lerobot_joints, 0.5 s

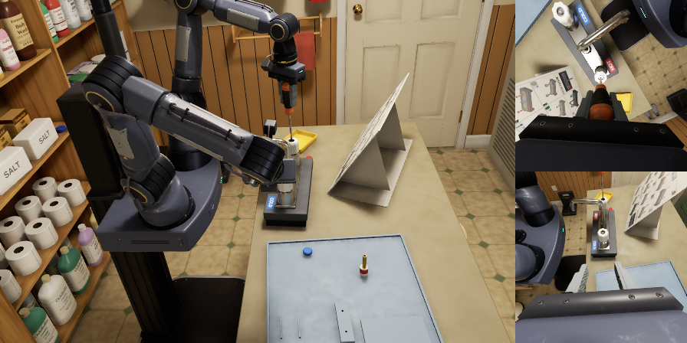R joints 22 10 1 98 23 83 63, 391 -250 284, -1 71 -71, 100 1 0, 48. L joints -34 15 -14 96 -16 77 75, 412 143 296, 0 0 -100, -77 64 0, 29. Torso joints 575. Base. Camera 488 -1055 867, -13 81 -57, 99 10 -10
{"right_j1.pos": 22.3, "right_j2.pos": 10.0, "right_j3.pos": 0.7, "right_j4.pos": 98.0, "right_j5.pos": 22.9, "right_j6.pos": 82.6, "right_j7.pos": 63.0, "right_grip.pos": 44, "left_j1.pos": -33.6, "left_j2.pos": 14.7, "left_j3.pos": -14.1, "left_j4.pos": 96.1, "left_j5.pos": -15.8, "left_j6.pos": 76.8, "left_j7.pos": 74.6, "left_grip.pos": 26, "t1.pos": 575.3, "forward.pos": 0.0, "left.pos": 0.0, "turn_left.pos": 0.0}

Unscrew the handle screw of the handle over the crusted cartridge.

{"right_j1.pos": 22.4, "right_j2.pos": 10.1, "right_j3.pos": 0.6, "right_j4.pos": 98.0, "right_j5.pos": 22.9, "right_j6.pos": 82.5, "right_j7.pos": 62.9, "right_grip.pos": 44, "left_j1.pos": -25.7, "left_j2.pos": 14.5, "left_j3.pos": -5.0, "left_j4.pos": 95.7, "left_j5.pos": -17.7, "left_j6.pos": 77.7, "left_j7.pos": 8.3, "left_grip.pos": 0, "t1.pos": 575.4, "forward.pos": -0.1, "left.pos": 0.0, "turn_left.pos": 0.0}
